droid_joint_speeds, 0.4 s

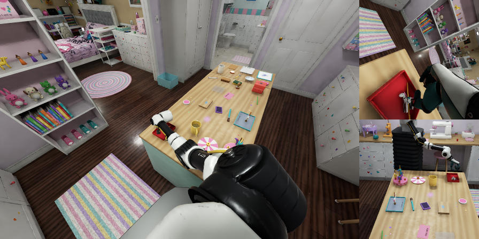R joints 31 13 55 20 -45 -45, 609 -364 78, 15 -31 -94, 89 45 0, 13, tips 17 28 106, 18 67 107, 6 44 74, -9 40 66, -21 39 60. Torso joints 458. Base. Head -44 47. Camera 53 -65 802, 50 -47 -73, -69 -72 0

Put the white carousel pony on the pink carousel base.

[-0.17, 0.13, 0.26, -0.29, -0.06, 0.60, 0.90, 0.000, 0.003, 0.000, 0.000, -0.002, 0.000, 0.001, -0.003, 0.002, -0.003, 0.000, 0.001, 0.000, -0.002, 0.000, 0.000, 0.000, 0.000, 0.000, 0.00, 0.00]
